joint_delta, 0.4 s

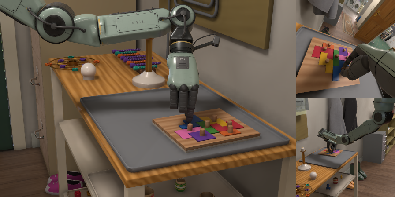R joints 30 50 47 -34 -100 94, 621 -441 42, 6 2 -100, -62 -78 -5, 1, tips 19 40 149, 22 69 150, 8 53 86, -13 49 76. Torso joints 547. Camera -84 -1263 478, 54 77 -34, 82 -57 1

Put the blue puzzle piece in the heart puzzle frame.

R500500501500499499501t500498500i500501500m500500500r500500500
